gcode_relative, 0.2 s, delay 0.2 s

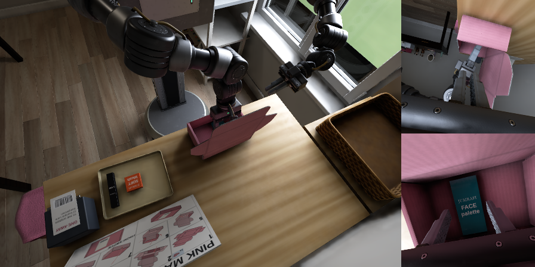R 528 54 60, 24 0 -97, 1 -100 0, 65. L 495 256 165, 0 -92 -38, 100 1 -1, 10. Base. Camera 796 -209 720, -38 22 -90, 42 91 4

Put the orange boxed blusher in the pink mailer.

T1 G91 G1 X-1.8 Y-41.9 Z8.0
T2 G91 G1 X0.0 Y0.0 Z0.0 A0.0 B0.0 C0.0 S9.9
